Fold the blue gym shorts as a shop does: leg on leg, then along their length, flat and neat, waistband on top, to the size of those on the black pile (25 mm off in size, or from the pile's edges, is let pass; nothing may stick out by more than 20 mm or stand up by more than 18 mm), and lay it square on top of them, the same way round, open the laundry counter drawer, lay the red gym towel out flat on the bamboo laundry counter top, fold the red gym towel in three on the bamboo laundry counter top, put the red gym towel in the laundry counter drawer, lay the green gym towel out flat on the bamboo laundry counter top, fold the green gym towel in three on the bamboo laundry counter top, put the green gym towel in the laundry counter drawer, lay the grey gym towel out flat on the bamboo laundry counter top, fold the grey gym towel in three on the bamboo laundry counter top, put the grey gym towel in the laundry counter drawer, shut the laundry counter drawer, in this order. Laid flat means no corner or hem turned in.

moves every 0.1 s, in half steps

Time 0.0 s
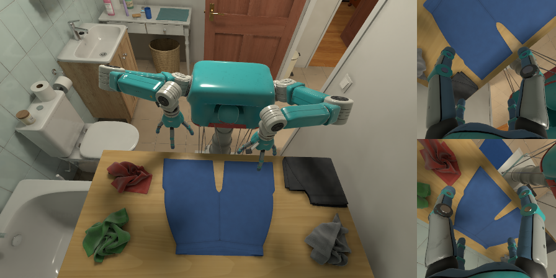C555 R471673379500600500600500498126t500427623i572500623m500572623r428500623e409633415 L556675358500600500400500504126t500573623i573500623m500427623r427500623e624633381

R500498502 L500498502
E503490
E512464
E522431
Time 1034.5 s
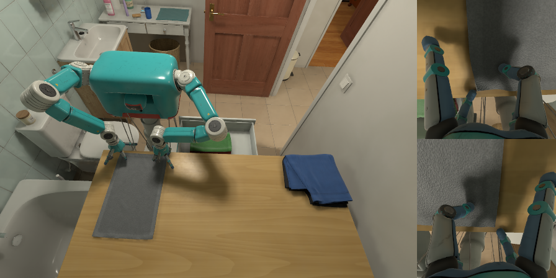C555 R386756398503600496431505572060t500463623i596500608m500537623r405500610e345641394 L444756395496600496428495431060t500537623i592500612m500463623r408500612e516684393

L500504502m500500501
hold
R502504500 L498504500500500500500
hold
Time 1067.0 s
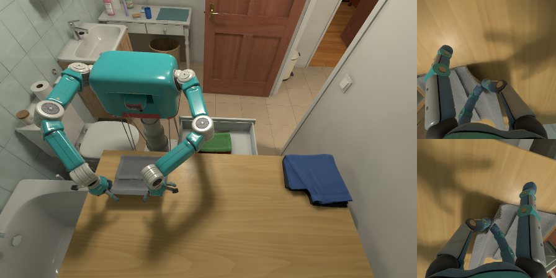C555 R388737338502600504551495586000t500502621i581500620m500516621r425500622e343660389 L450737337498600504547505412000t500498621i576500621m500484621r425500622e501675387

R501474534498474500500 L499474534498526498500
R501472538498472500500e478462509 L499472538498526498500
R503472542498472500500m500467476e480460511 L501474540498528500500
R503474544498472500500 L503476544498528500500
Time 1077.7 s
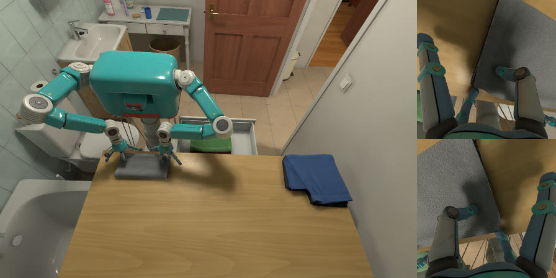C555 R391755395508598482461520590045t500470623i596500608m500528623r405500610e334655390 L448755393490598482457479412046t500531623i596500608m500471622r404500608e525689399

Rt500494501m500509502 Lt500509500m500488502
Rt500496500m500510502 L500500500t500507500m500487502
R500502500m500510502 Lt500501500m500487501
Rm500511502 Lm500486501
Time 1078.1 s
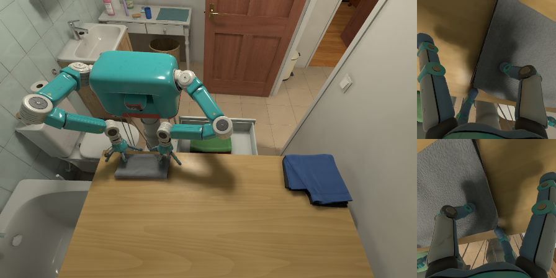C555 R391755394508598482461520590052t500465624i596500608m500530623r405500610e334655390 L448755393490598481457479412058t500539623i596500608m500468623r404500608e525689399

Rm500511502 Lt500498500m500486501
R500500502m500512502
Rm500512502 Lt500499500m500487502
R498502502t500501500m500512502
Rt500502500m500512502
Rm500512502 Lm500487502
hold
Rm500513502
Lm500487502
hold
Rm500514502
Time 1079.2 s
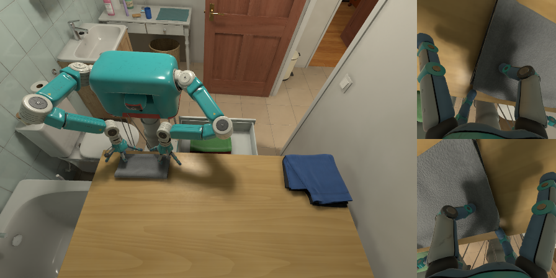C555 R392755394508598481461520590053t500466623i596500608m500533623r405500609e334655390 L448754393490598481457479412060t500537623i596500608m500464623r404500608e525689399

Lm500487502
L504502508
R498504504m500514502 L504502512
L504502514m500487502
Rm500514502 L504502514
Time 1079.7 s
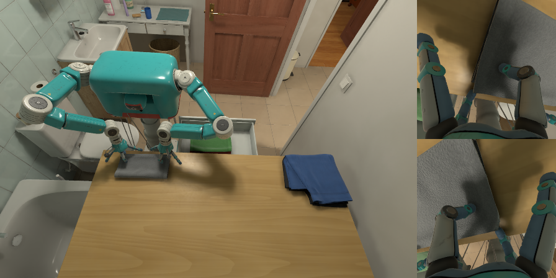C555 R392755394508598481461520590053t500466623i596500608m500533623r405500609e334655390 L448754394490598481457479412061t500537623i596500608m500462623r404500608e525689400

hold
Lm500489501
Rm500515502 L502504504
Lm500490501
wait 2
Rt500506500m500500502r499500499 Lt500495500m500503500
Rm500497501 L502504502m500505500
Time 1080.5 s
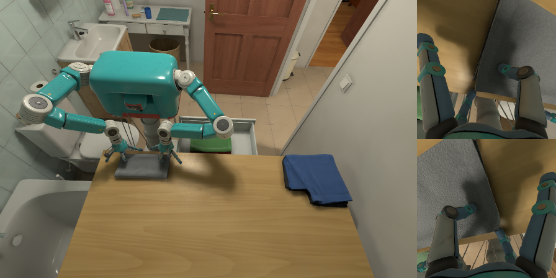C555 R391755394508598482461520590050t500469624i596500608m500532623r405500610e334655390 L449754395490598482457479412058t500535623i596500608m500463623r404500608e525689400

Rt500506500m500496501 L500502500t500495500m500505500
Rt500506499m500496500 L498500496t500495500m500505500
Rt500506499m500496500 L498500494t500495500m500505500
Rt500506499m500496500 Lt500495500m500505500
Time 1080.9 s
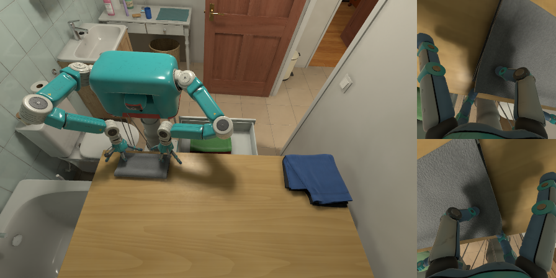C555 R391755395508598482461520590040t500474623i596500608m500528623r405500610e334655390 L448754394490598482457479412048t500530623i596500608m500468623r404500608e525689400

Rt500505500m500496501 L498498498t500495500m500505500
Rt500505500m500497501 L498498498t500495500m500505500
Rt500505500m500496501 Lt500495500m500505500
R500502500t500506500m500496501 Lt500495500m500505500
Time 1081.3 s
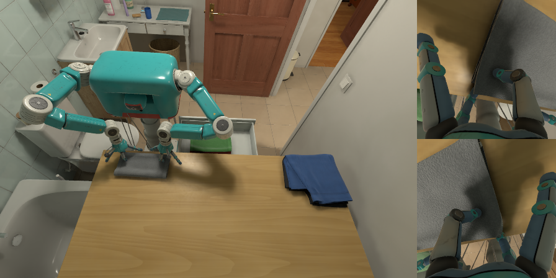C555 R391755394508598481461520590031t500479624i596500608m500523623r405500610e334655390 L448754394490598481457479412036t500524623i596500608m500474623r404500608e525689400

Rt500506500m500495500 Lt500495500m500505500
R500504502t500506499m500495500 Lt500494500m500505500
Rt500507499m500495500 Lt500494500m500505500
Rt500502499m500495500 Lt500494500m500505500
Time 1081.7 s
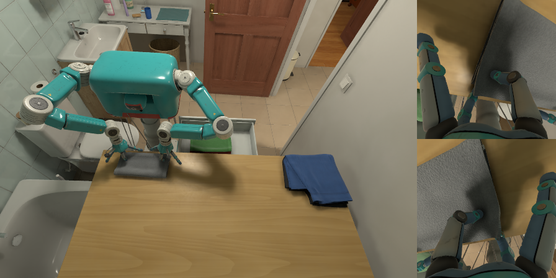C555 R392755394509598481461521590021t500483624i596500608m500517623r405500610e334656390 L448754394490598481457479412025t500518624i596500608m500479623r404500608e525689399

Rm500495500 Lt500493499m500505500
R498504504m500495500 Lt500493499m500505500
R498504502m500495500 L500502500t500493499m500505500
Rm500495500 Lt500494500m500506500
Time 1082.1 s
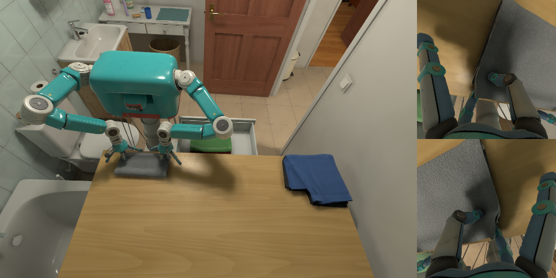C555 R392756394509598481461521590017t500482623i596500608m500512623r405500610e334656390 L448755394490598481457479412015t500513624i596500608m500484624r404500608e525689399

Rm500494500 Lt500494499m500506499
R498504502m500494500 Lt500499499m500507499
Rm500494500 L502504502m500507499
Rm500493500 Lm500507499
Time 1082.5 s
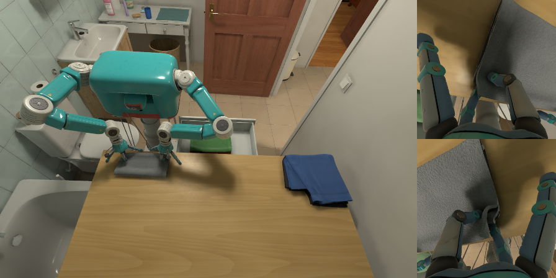C555 R392756394509598481461521590012t500482623i596500608m500507624r405500610e334656390 L448755394490598481457478412012t500513624i596500608m500488624r404500608e525689400

Rt500501500m500492501 Lm500507499
Rm500492500 Lm500508499
R498506500t500511495i498500502m500485490r500500499 L500502500m500508499
R498506500t500521489i497500503m500474477r502500502 Lm500509501
